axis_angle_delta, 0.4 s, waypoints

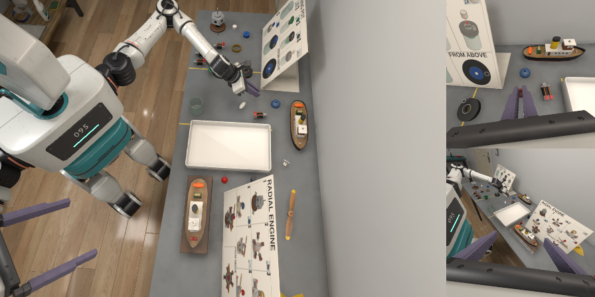R 410 -167 433, 19 73 -65, 97 -24 2, 128. L 406 622 82, 45 46 -76, 71 -71 0, 11. Base. Camera 696 -9 1004, -24 32 -92, 79 61 1

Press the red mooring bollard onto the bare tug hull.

right position: 0.0 0.0 0.0
left position: 5.0 -1.1 6.0; rotation: -0.04 -0.02 -1.00 2.5; gripper: 0.0
base: 0.0 0.0 0.0
